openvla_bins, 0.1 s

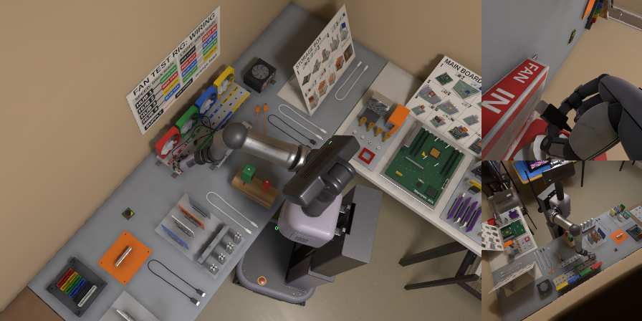R -276 -1 1688, -72 -28 63, -59 72 -36, 5, tips 14 24 93, 16 46 90, 5 38 51, -9 37 46. Base. Camera 2443, 5 -36 -93

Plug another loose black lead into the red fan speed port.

128 128 128 128 128 128 0 128 128 128 128 128 128 128 128 128 128 128 128 128 128 128
